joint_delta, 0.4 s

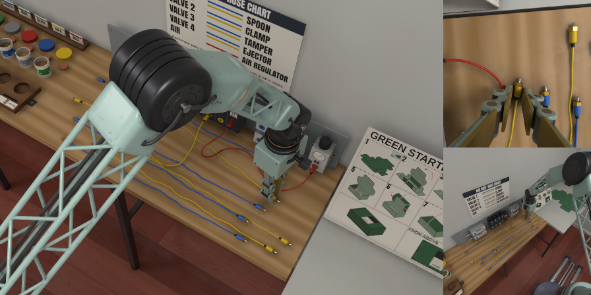R joints 26 44 96 -4 40 85, 763 -379 879, -1 -4 -100, -95 31 0, 19. Torso joints 86. Base. Camera 33 -484 2098, 54 20 -82, 42 -91 5

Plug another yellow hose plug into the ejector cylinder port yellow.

R500500501500499495481 B500500500
